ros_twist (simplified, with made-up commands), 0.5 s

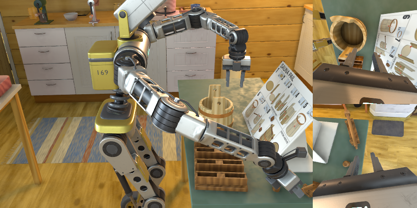R 584 -478 877, 60 15 -78, 33 -94 7, 34. L 476 4 1023, 1 0 -100, 99 -16 1, 46. Base. Camera 198 -1208 1581, -5 88 -47, 100 3 -4

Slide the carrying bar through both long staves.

right_twist: {linear: {x: 0.001, y: 0.000, z: 0.000}, angular: {x: 0.00, y: 0.00, z: 0.00}}
right_gripper: {position: 0.034}
left_twist: {linear: {x: 0.000, y: 0.000, z: 0.001}, angular: {x: 0.00, y: 0.01, z: 0.00}}
left_gripper: {position: 0.046}
cmd_vel: {linear: {x: 0.069, y: 0.005}, angular: {z: 0.199}}
